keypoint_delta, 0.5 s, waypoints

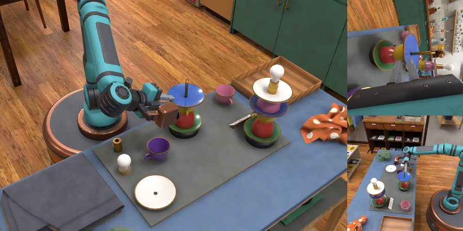R 7 848 1007, 73 44 52, 37 -90 23, 16. Camera 1022, 2 67 74, 100 -3 0

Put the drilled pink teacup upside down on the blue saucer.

R488446493494520481488525499
